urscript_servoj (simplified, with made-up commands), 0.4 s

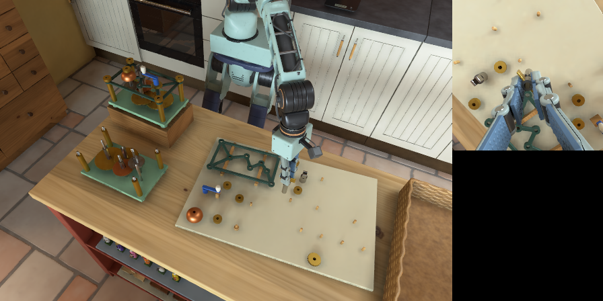R joints -32 56 4 57 1 61 -40, 581 398 968, 4 12 -99, 96 -29 0, 14. Torso joints 402. Base. Camera 1120 446 1703, -58 -26 -77, -43 90 1
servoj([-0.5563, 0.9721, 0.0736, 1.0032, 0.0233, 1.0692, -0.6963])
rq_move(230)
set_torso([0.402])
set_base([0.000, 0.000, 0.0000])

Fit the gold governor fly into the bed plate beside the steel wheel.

servoj([-0.3840, 0.8570, 0.0831, 1.1112, 0.0331, 1.0926, -0.8340])
rq_move(255)
